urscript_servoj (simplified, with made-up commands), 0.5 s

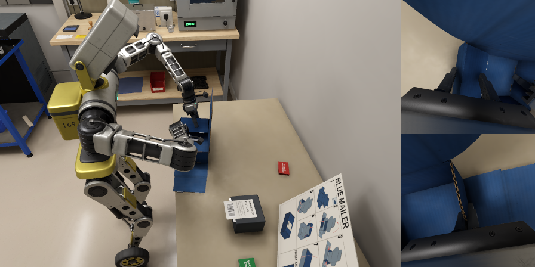R joints 82 24 -115 112 53 -74 113, 396 -81 17, 31 -8 -95, -24 -97 0, 3. L joints 98 43 -122 109 80 -43 54, 451 131 74, 22 -28 -93, -29 -93 22, 52. Torso joints 444. Base. Camera 276 -885 945, 14 72 -68, 98 -19 0
right: servoj([1.4328, 0.4259, -2.0006, 1.9483, 0.9286, -1.2848, 1.9685])
right: rq_move(249)
left: servoj([1.7107, 0.7510, -2.1297, 1.8968, 1.4032, -0.7436, 0.9351])
left: rq_move(136)
set_torso([0.444])
set_base([0.000, 0.000, 0.0000])

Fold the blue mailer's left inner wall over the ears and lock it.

right: servoj([1.4158, 0.4182, -2.0120, 1.9248, 0.9095, -1.2717, 1.9722])
right: rq_move(254)
left: servoj([1.6471, 0.5957, -2.1952, 1.8630, 1.1002, -0.8555, 1.2603])
left: rq_move(162)
set_base([0.000, 0.000, 0.0001])
